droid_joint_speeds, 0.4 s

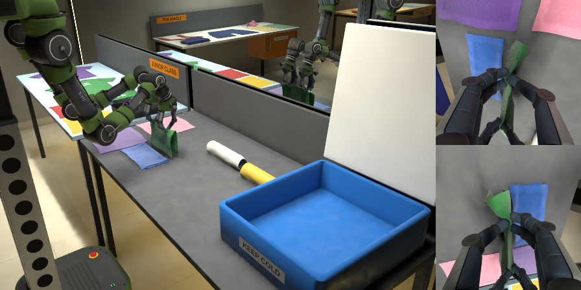R joints -19 15 102 -9 -88 -164, 546 -77 945, -17 -1 -99, -99 -1 17, 0, tips 0 -8 145, 12 10 147, -12 9 146. L joints -21 16 100 -11 -88 -162, 550 60 945, -17 1 -99, 99 1 -17, 0, tips 0 7 145, 12 -8 146, -12 -8 146. Torso joints 668. Base. Camera -220 -1617 1644, 51 75 -42, 81 -58 -4

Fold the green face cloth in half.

[0.00, -0.01, 0.01, -0.01, 0.00, 0.00, 1.00, 0.000, 0.000, 0.000, 0.000, 0.000, 0.000, 0.000, 0.000, 0.000, 0.00, 0.00, 0.00, 0.00, 0.00, 0.00, 1.00, 0.000, 0.000, 0.000, 0.000, 0.000, 0.000, 0.000, 0.000, 0.000, 0.000, 0.000, 0.000, 0.000]
